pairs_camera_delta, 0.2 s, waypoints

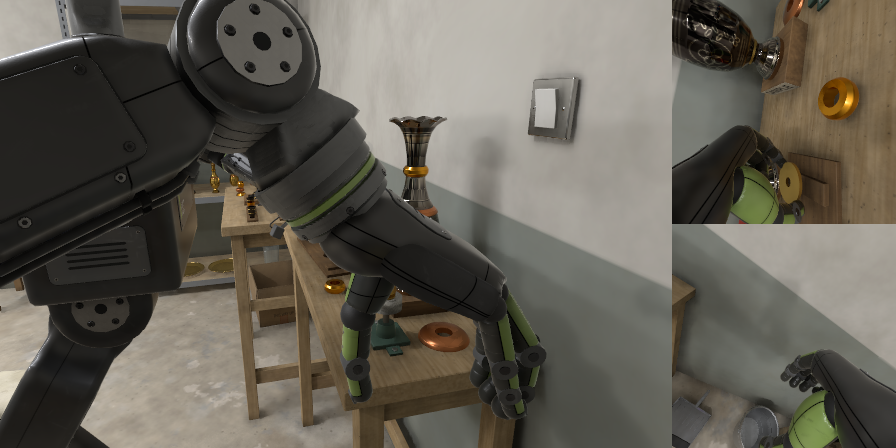R 59 105 283, 2 96 30, 100 -4 6, 69, tips 15 5 125, 21 89 126, 4 89 125, -12 90 122, -27 89 109. L 18 83 1058, 24 69 68, -89 -12 43, 27, tips 15 -17 124, 15 -73 125, 6 -45 63, -10 -43 56, -22 -42 51. Base. Camera 429, -2 -96 -30

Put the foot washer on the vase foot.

R: position x=-1 y=+0 z=+0 rotation rx=+0.0 ry=+0.0 rz=+0.1 grip=+1 thumb thumb_x=+0 thumb_y=+0 thumb_z=+0 index index_x=+0 index_y=+0 index_z=+0 middle middle_x=+0 middle_y=+0 middle_z=+0 ring ring_x=+0 ring_y=+0 ring_z=+0 little little_x=-1 little_y=+3 little_z=-1 | L: position x=+20 y=-24 z=-12 rotation rx=+0.0 ry=-1.4 rz=-0.5 grip=-15 thumb thumb_x=+1 thumb_y=-11 thumb_z=-1 index index_x=+1 index_y=+10 index_z=-1 middle middle_x=+0 middle_y=+0 middle_z=+0 ring ring_x=+0 ring_y=+0 ring_z=+0 little little_x=+1 little_y=+1 little_z=+1 | base forward=+0 left=+0 turn_left=+0.0
